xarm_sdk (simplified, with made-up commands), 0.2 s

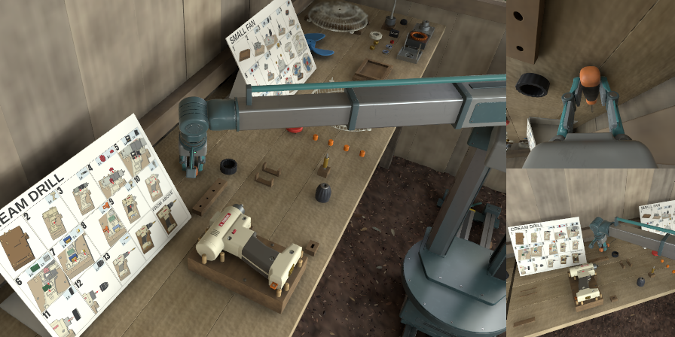R 525 -842 27, -24 -21 -95, 54 -84 5, 29. Base. Camera 1345 -275 920, -67 -31 -67, -46 89 5
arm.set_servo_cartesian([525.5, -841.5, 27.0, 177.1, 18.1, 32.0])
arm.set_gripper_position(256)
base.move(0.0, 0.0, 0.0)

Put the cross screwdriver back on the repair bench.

arm.set_servo_cartesian([525.5, -841.5, 25.0, 177.1, 18.1, 32.0])
arm.set_gripper_position(0)
base.move(0.1, 0.0, 0.0)
